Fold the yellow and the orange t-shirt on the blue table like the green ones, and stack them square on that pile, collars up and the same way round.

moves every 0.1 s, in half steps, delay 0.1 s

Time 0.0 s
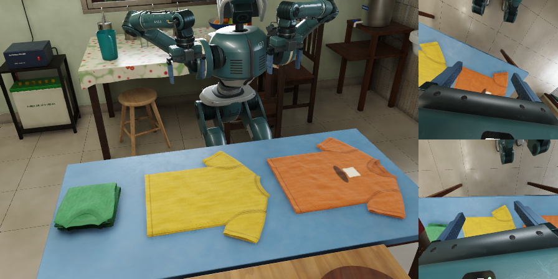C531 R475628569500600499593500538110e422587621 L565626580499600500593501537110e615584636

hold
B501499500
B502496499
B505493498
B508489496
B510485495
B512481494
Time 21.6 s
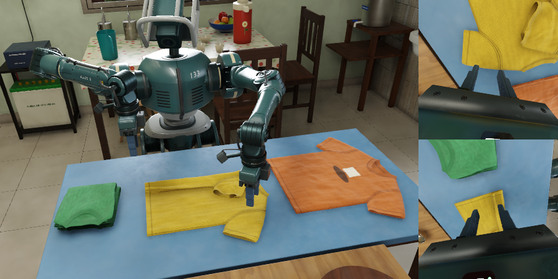C531 R438649483502600498490502599042e371591520 L523674452500600500537500593042e544617524

R453480489496520494500e466492536
R448478489497522492500e462494538
R443478491496524490500e460498544
R440480492496526488500e456502549 L500500500
R441480497497528486500e456506549
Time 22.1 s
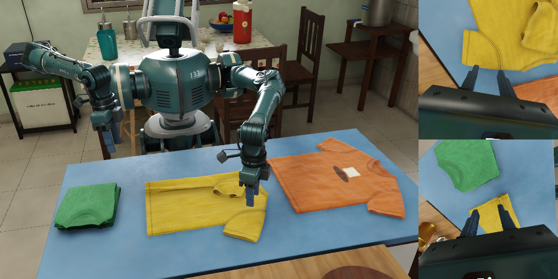C531 R425644480508599493510506599042e361590530 L523674452500600500537500593042e544617524

R442480500496528483500e454510552
R442484500498528480500e454516554
R443488502499528476500e452526554
R448492504500526474500e452532552
R454496507501524472500e455540551
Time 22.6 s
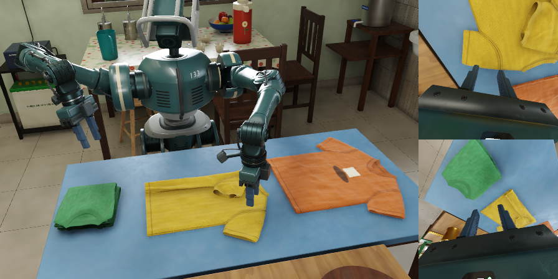C531 R409639479524596488536503593042e348594544 L523674452500600500537500593042e544617524

R461500510502524468500e457548547
R470506509504522465500e459556541
R481510509505518463500e465560533
R494512508506514464500e470566524
R508512508507510462500e474574515
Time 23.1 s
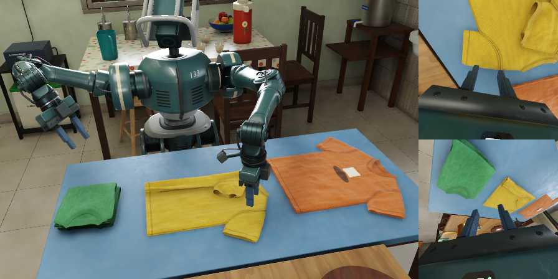C531 R399640481552584482554484583042e336608555 L523674452500600500537500593042e544617524

R519512506508506460500e479574509
R533510505509502458500e486572496
R542508502509498463500e492576484
R546510498508492466500
R546516493507488473500e508572460 Le500502500
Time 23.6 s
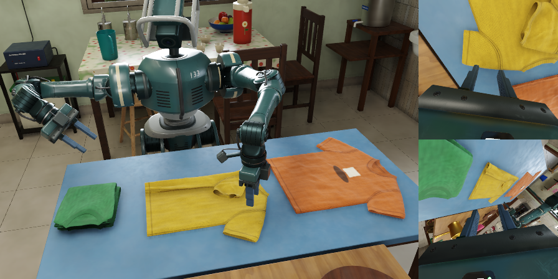C531 R406642483578561487546459579042e332628556 L523674452500600500537500593042e544617524

R547520487505484478500e515568448
R553520483501478483500e524556436
R560526482500476489500e531544431
R567526480498474495500e537532427
R573528481497474501500e542520424
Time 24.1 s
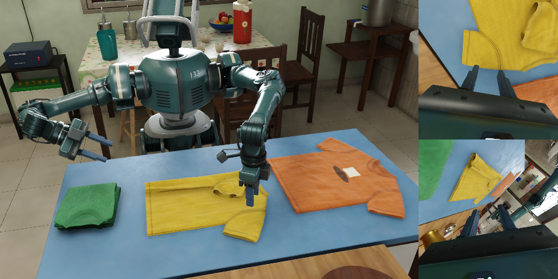C531 R421648479588548504523451584042e337644541 L523674452500600500537500593042e544617524

R577532482495472507500e551510419
R579532483492470514500e558498418
R577530487489470517500e561482421
R574526490487472521500e562472428
R567524491486472524500e564466436
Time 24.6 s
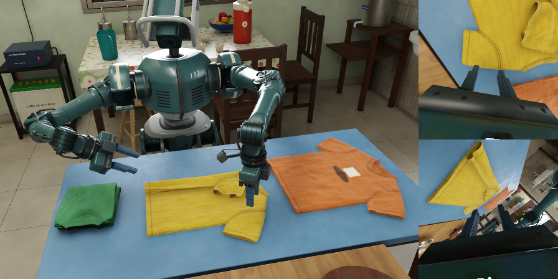C531 R440655475580555523505456590042e352646520 L523674451501600500537500593042e544617524

R560522490484474528500e566454441
R552520489483476530500e565446449
R541514489481478531500e563440459 Le500500500
R530510484480480533500e561440467
R522506483480482533500e561438473
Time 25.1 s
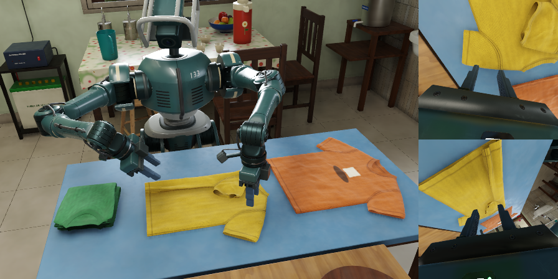C531 R456661472554579529490471595042e369633505 L523674452501600500537500593042e544617524

R515502480480484533500e554438484
R507498477478486532500e550440490
R501492477479490530500e545444495
R497488475480492528500e541448500
R495486476483494525500e538452503
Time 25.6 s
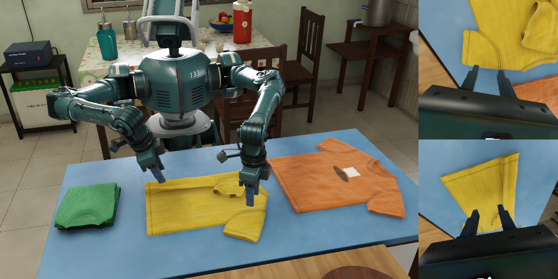C531 R459661466525595517484486598042e384617501 L523674452501600500537500593042e544617524

R494484478484494524500e534456506
R491484479485496520500e530462506
R490484483486498518500e523468507
R491484485489498515500e518472508
R494486489491498511500e517478507
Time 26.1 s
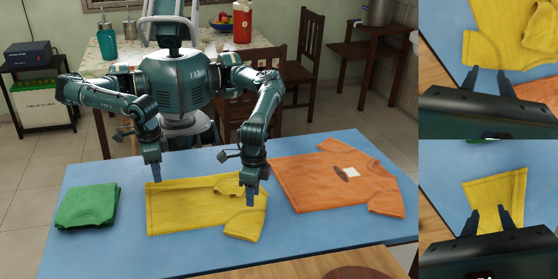C531 R457657461506600505482496598042e393606502 L523674452500600500537500593042e544617524

R497492492494498508500e511486505
R498496495
R499498497497500501500
hold
hold
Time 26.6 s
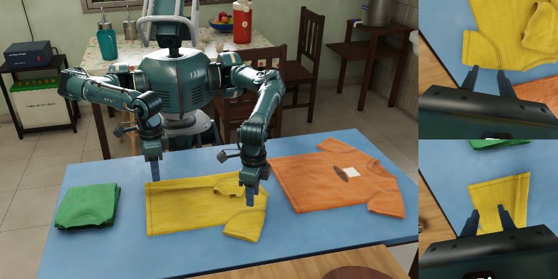C531 R456655459500600500481500598042e395602503 L523674452500600500537500593042e544617524

hold
B506496499
B517488498
B526482497
B527481496
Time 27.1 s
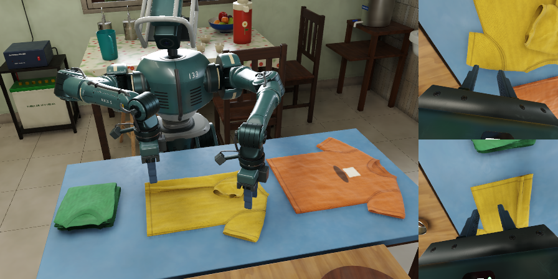C531 R455655457500600499481501598042e393602500 L522673449500600500537500593042e543617520

R500500500 B518487497
hold
R503496503500500500500
hold
hold
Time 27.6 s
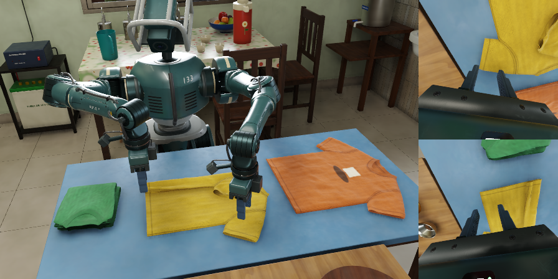C531 R449655447500600500482500598042e389602492 L516674439501600500538500592042e538617511

R498502499
hold
hold
hold
R502514496 L501508498
R505528493500500500497 L501516498
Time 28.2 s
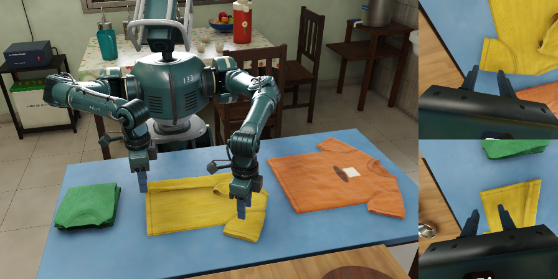C531 R449655448500600500482500598042e389602492 L516674439500600500538500592042e538617511

R506540492 L502522496
R506546490 L502522496500500500497
R505552489 L500526496
R505554489 L500528496
R506558492500498500500e508522490 L502530496
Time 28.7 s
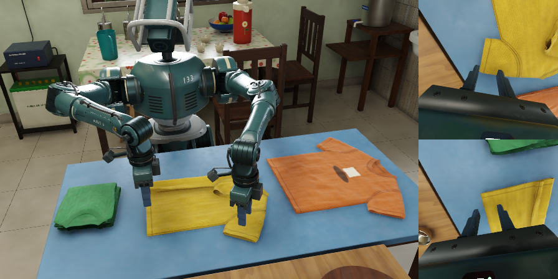C531 R451667445500600500482500598039e390608490 L517680438500600500538500592039e538620510

R505560493500498500497e508520492 L502528496
R504558495 L501528498
R502556494 L501526498
R502552496 L501526498
R501550498 L501524498
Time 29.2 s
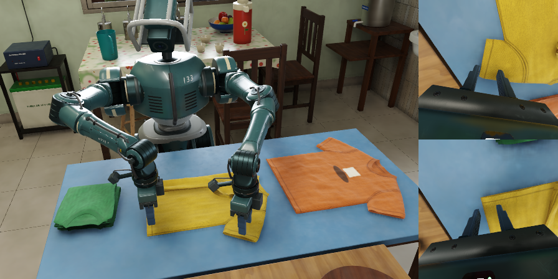C531 R452681443500600500481500598036e392615487 L517687437500600500538500592039e537624509

R501544498 L501520498
R501534498 L500516500
R500526500 L500516500
R499520502e503504499 L500516500
R500514500e504500500 L500514500
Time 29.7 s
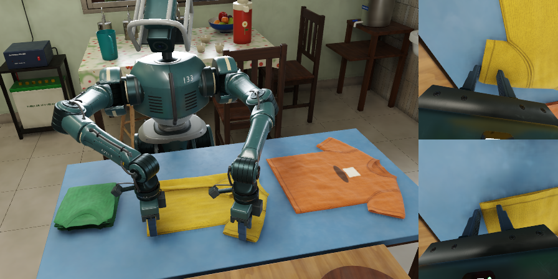C531 R452693443500600500481500598036e393620486 L517693437500600500538500593039e537627509

R500510500 L500512500
R500506500
hold
hold
R499504502500500500496 L501504503500500500494
R500504504500500500491 L502504505500500500489
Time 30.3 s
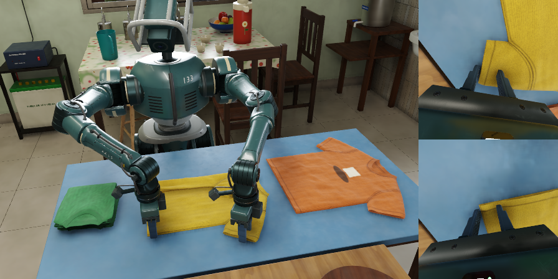C531 R452694443500600500481500598036e393621486 L517694437500600500538500593039e537628509

R500504506 L504504506
R498504504500500500496 L502504505499500502495
R498504506 L502504505
R498504506500500500495 L502506505500500500495
R498504506 L503506508
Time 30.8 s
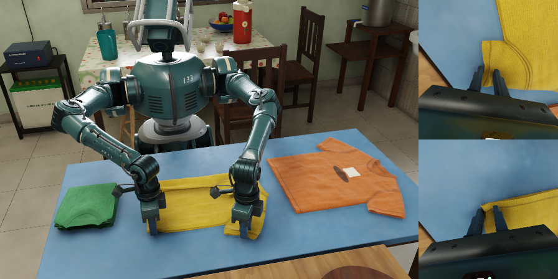C531 R452694444500600500481500598023e392620486 L518694438500600499538501593023e539628510

R498504504500500500495 L504504506502500501496
R498504506 L504504506
R498504506500500500493 L502506505500500500493
R499504508502500501493 L503504508500500500493
R499506508 L503506508
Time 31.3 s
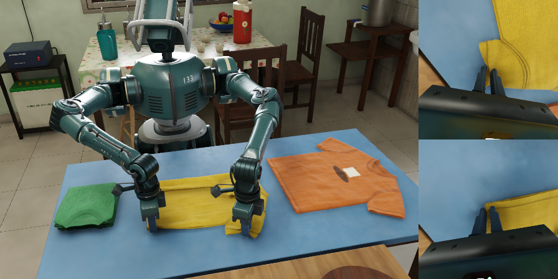C531 R452694446500600500481500598007e391620486 L518694440500600500538500593008e541627511

L502506505
hold
hold
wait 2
R498500504497500501500 L500492511498494499500
R497494507496500500500 L499480519496488500500
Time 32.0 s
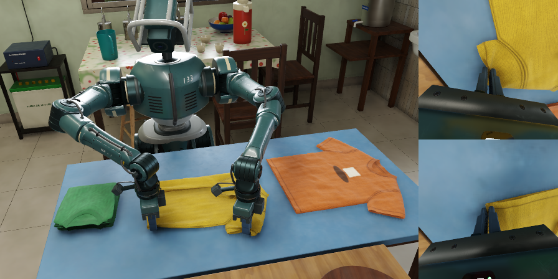C531 R452694447500600500481500598005e391620486 L519694441500600500538500593006e543626511

R498490510494500500500 L497468523495484502500
R498486510493500497500 L494466524494484504500
R498486510493500497500 L494466526492482503500
R498486510492500499500 L494464530490480502500
R497486512492500499500 L494464534490478502500e532460528
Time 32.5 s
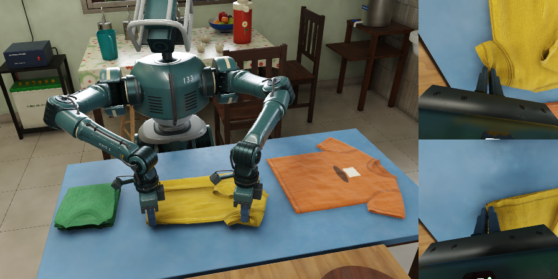C531 R451691449501600494481506598005e387617487 L517687447499600494525506597006e551619517

R496488514490500498500 L494464534490476502500
R496488514490500498500 L492466536491476501500
R498488514490500498500 L492468536491476501500
R499488513490500498500 L493472538491474501500
R498490514490500498500e487480510 L495474539488474502500
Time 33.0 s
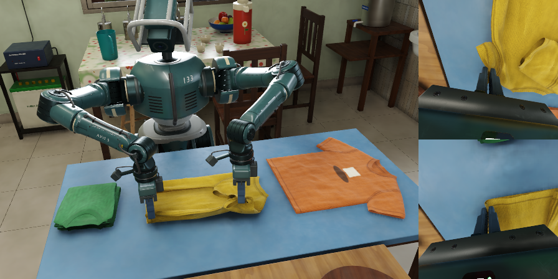C531 R450688452503599486481514597005e382613489 L516678455500599486506514599006e559609525

R498492514490500498500 L493480538487474499500
R498494516488500497500 L492486540488472497500
R496496514487500499500 L492494540490472498500
R496498514487500499500 L492500540489472500500e503476519
R496500514490500498500 L492506540490474498500
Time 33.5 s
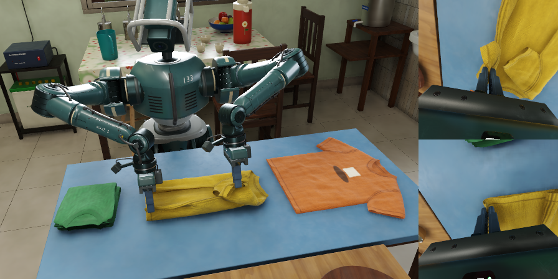C531 R450686457505597475482526595005e379609492 L514673467506597475479526594006e563602532

R496502514490500498500 L492510540491474496500
R496504514490500498500 L493516538491474496500
R498506514490500498500 L494520536491474496500
R496506514490500498500 L494524536491476496500
R497508512490500498500 L492526534491476496500
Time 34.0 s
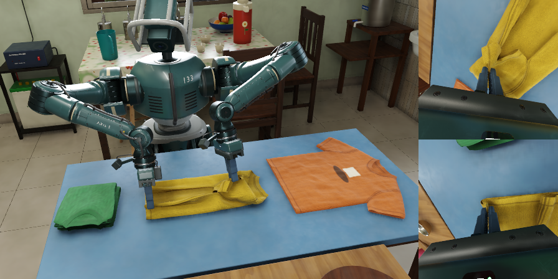C531 R449686460507594465482535592005e377608493 L512676478516594469458535584006e562598534

R499508513492500499500 L493526532492478494500
R499508513492500499500 L494528530493478495495e471492481
R497508512492500499500 L494528530493480495500
R498508510492500499500 L496524526493482495500
R499506508494500500500e502496501 L497522523495484496500
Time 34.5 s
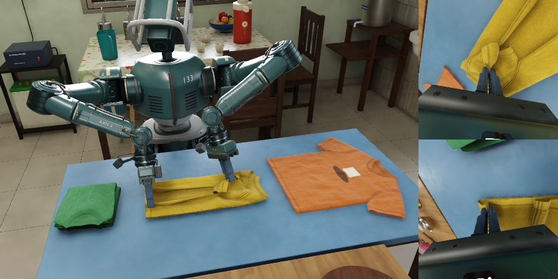C531 R448688464508590458483543589005e376608493 L510683486527590466444544571004e555596530

R500506506496500500500e502496501 L496520520497488497500
Re500498500 L497512512498492499500
R499500502498500499500
hold
hold
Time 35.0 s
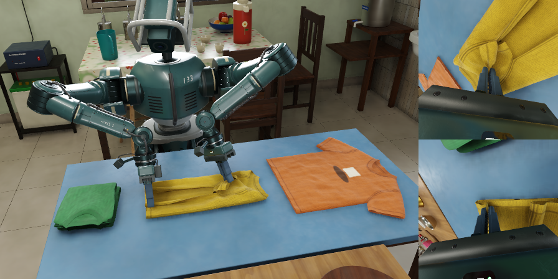C531 R448689465509588454484547587005e376608493 L509687490532588466439547564004e552597526

hold
R498500504512500503505 L497498503505500504510
R497500507522500505514 L492498508511500509514
R499498508526500504500 L492498510514500512500
R498498510526500504511 L492498508514500512511
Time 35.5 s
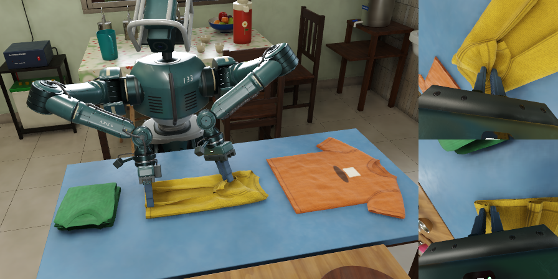C531 R448689466508591459483542589012e376607494 L509687491530590469438544565012e553597527

R498500510526500504500 L492498508514500512500
R500500511526500504509 L492498510514500514510
R500500511526500504500 L492500510514500514500
R500496511524500504500 L492498508512500512500
R499488508516500502500e504494500 L493488506508500508500
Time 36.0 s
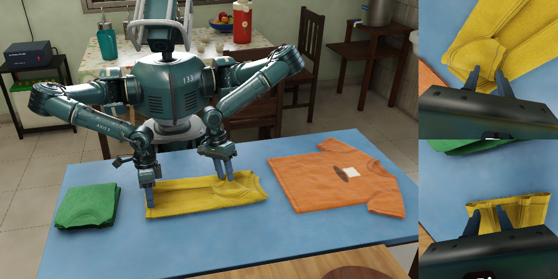C531 R447689469503599485481516597036e377609493 L506686493517597482433525570037e559600530

R497482507 L496478505
R497476507500504500500 L497472503
R496476509498512499500 L495474502
R496476509499518497500 L494474500500498500500
R497476512499522497500 L494472498500496500500
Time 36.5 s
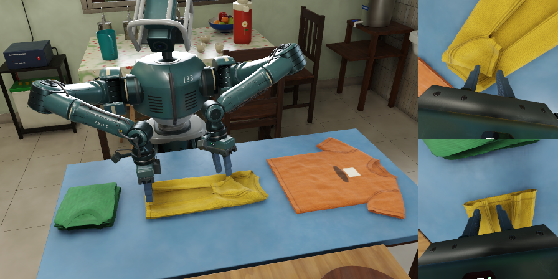C531 R447684471502600492485509598036e376607494 L505681494514598485432521571037e560598532

R496476514498524495500 L494474493502490501500
R495480513498524495500 L494478493502486501500e490486502
R497488507499516497500 L497486497e492488503
hold
hold
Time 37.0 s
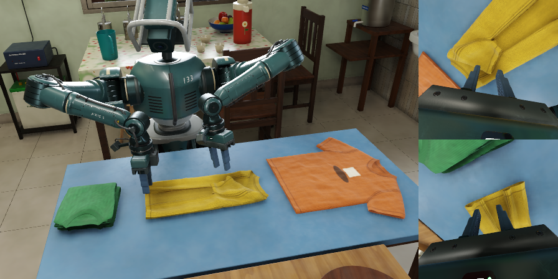C531 R446679474504599490505510599036e373604496 L503675493515598487427520565037e559595533

R500500500
R499498502500502500500 L498500499502498501500
R497492507499512497500 L496492494501492503500
R495484513500522496503 L493482491501486503503
R493480517498528495500e488482514 L490478487503484503500
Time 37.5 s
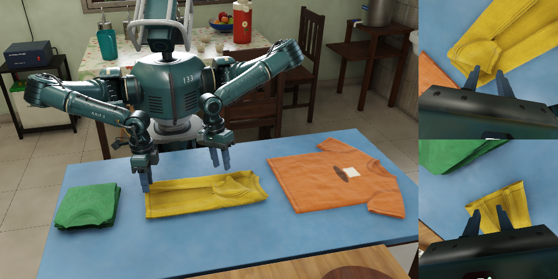C531 R445678475504599489509510599036e373603497 L503674493514598488425519564037e558595533

R492482518498532495500e489480517 L487480484503484503500
R493486521498532495500 L489484480503482503500
R493488521500532496500 L487484479503480503500
R493488521499532493500 L483486478501480503500
R492490520499532493500 L482490475501482503500
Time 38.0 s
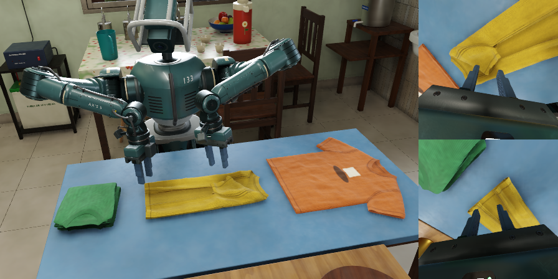C531 R444674480505599487537510592039e369599500 L500669488513599493415515551040e555594531

R492492520498532495500 L478492474503482503500
R494494519500534496500 L477492473502480505500
R494496519498534495500e495486511 L472494473502480505500
R492498518499532493500e495486513 L470498472503480503500
R493498517499534493500 L468500472503480503500
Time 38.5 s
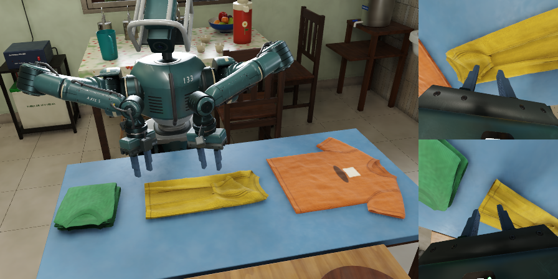C531 R442672485506598483564509576039e367597504 L494667481510599497407510535040e548595526

R494500515498534495503 L467500471501480503500
R496502516498532495500 L463502474501480503500
R496504514499534493500 L461506473503482503503
R497506512499534493500 L459508474502482505500
R498508510498532495500 L456508475500480504500
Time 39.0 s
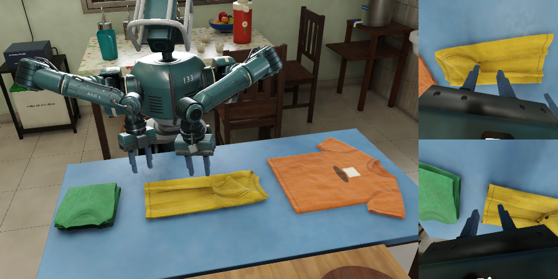C531 R440672489506598480583506556042e365594506 L486667475508600501402508519040e538597519

R500508511500532496500e510488502 L455508477501480503500
R499508508500532496500 L455512479503482503500
R500510506498530495500 L455514479503482503500
R502512505498526495500 L454514481500482504500
R503512503 L453516483500484504500
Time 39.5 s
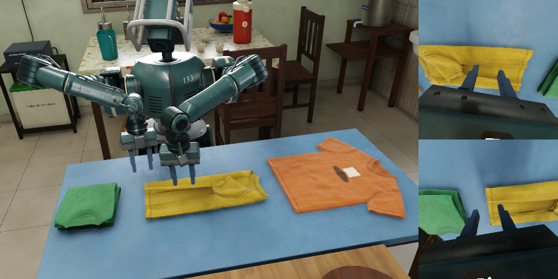C531 R440674492505597477597501525042e368592506 L473670468503600505400503499043e527602514

R501512503500504500500 L454516485501484503500
R501512503 L455518488503484503500
R504512502 L456518490501484503500
R504512500 L458520491501488503500e457514495
R503512497500500500503 L460520492e458516496
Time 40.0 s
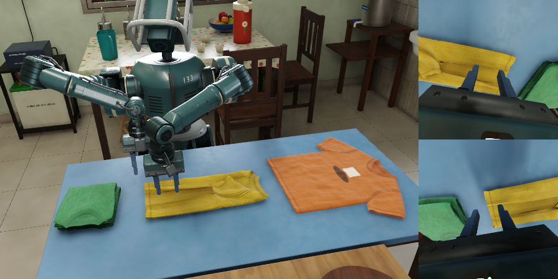C531 R440677493504597476598500519042e370593504 L460674464500600507401501484043e515607510

R503512497 L461520495500498500500
R505510498 L465520496
R505510498 L467520497
R505510498 L472518499
L483510499
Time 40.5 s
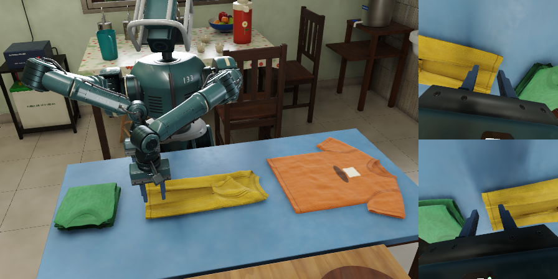C531 R442680492504597477598500519045e372594502 L450680462499600507402501481043e505612509

hold
hold
hold
R501512498 L498514499
R503526497 L498526499
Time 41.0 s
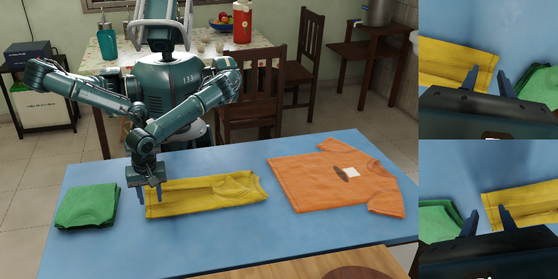C531 R442681492504597476598500519045e373594502 L448681462499600507402500481043e503614509

R505534498e517508485 L498534499
R504534500e516508487 L500536500
R503530499e516510487 L499532502
R503524499 L500526500
R500520500 L500520500
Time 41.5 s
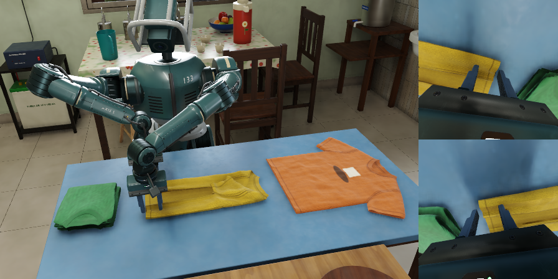C531 R443690491504597477598500519045e377597499 L447690462499600507402500481043e502618508

R499518502 L500518500
R500514500 L498514499
R500512500e495518491 L500512500
L500508500
R500506500500500500500
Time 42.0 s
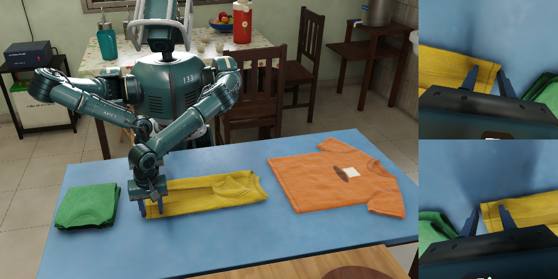C531 R443693491505597476598500519045e378600496 L447694462499600507402500481043e502620508

R500506500
hold
R498506499500500500496 L500504500500500500497
R500506500502500496500 L502504501502500496500
R502506501503500493492 L504506502503500493493
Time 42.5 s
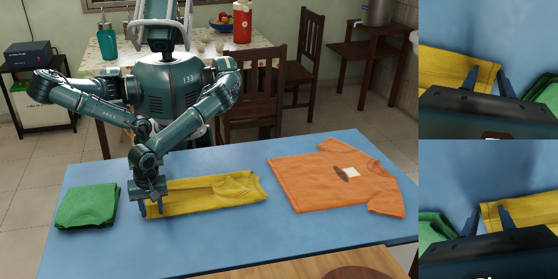C531 R443693491506597476598499519041e377601496 L448694462500600507402501481040e502620508

R504506502 L506506500
R504506500500500500495 L506504500501500498495
R506504500 L508504501
R504504502499500502495 L507504503500500500495
R506506500 L508504501
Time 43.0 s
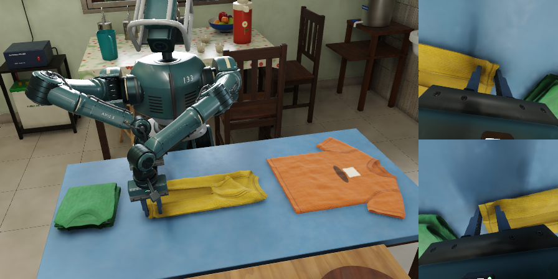C531 R445693492509597477598495519027e375602496 L449694462503600508402504481027e501621508

R506506500502500501494 L508504501500500500494
R506504500 L508504501
R504504502502500501495 L508504501501500498495
R506504500 L508504501
R506504500499500502492 L508504501500500500492
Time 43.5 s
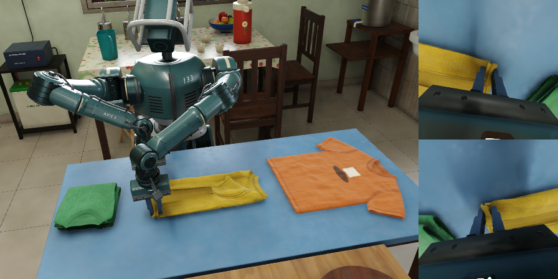C531 R446693492509597478598495519015e377602496 L451694463503600507402505481016e503619508

R508504501499500502492 L508504501502500501492
R506506500500500500495 L508504501502500501495
hold
R502506501
hold
hold
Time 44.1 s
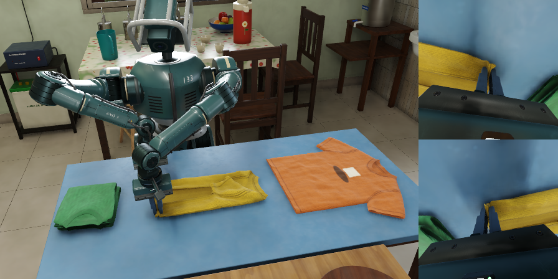C531 R448693492509597477598495519006e379602495 L452694463503600508402504481007e504619507

hold
R506490500501500503500 L509490499499500502500
R514474502500500504500 L517474501
R521464502498500506500 L523462503498500504500
R523460503498500506500 L524458504500500506500
R527458503500500506500 L526456504499500508500
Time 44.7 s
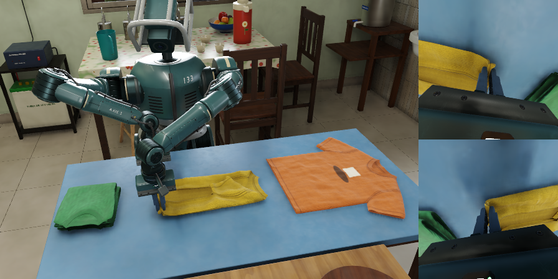C531 R450689493507597477598498519006e382599496 L455689464501600507402503481006e509615508

R530456502500500506500e535468510 L529456503499500508500
R531456504499500508500 L531456504500500506500
R533456505499500508500 L531456504500500506500
R535458504500500506500 L533458505500500506500
R533462503498500506500 L534462506499500508500
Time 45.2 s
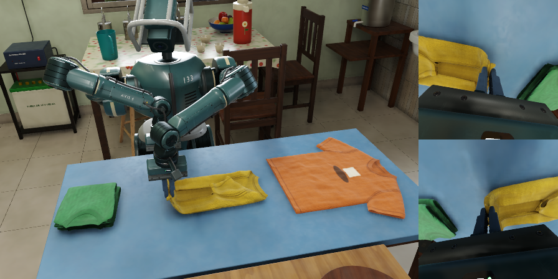C531 R458677494500597476598505519006e391591498 L463677465495600506402496481006e521607511

R533466505497500507500 L534464506499500508500
R533468505499500508500 L533468505500500506500
R531472504500500506500 L529472503500500506500
R529478503498500506500 L526478504500500506500
R524482504 L524482504500500504500
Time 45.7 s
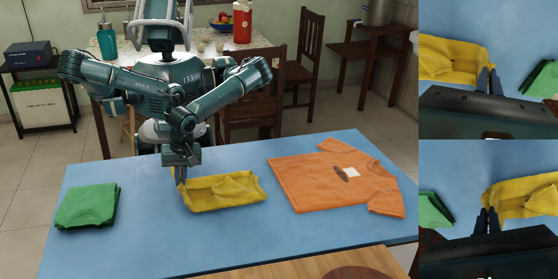C531 R467667495494597475598511519006e401587500 L471668466488599505402489482006e532602515

R521486502500500504500 L521486502500500504500
R511492500 L511492500
L504498502
hold
L500500500
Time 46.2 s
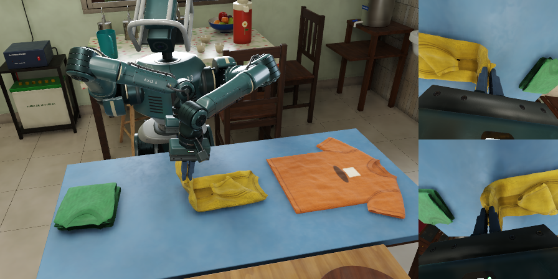C531 R471664496491596474597514519006e406586501 L476665467485599505403486482006e538601517

hold
hold
hold
B500502500
B500507500
B500514500
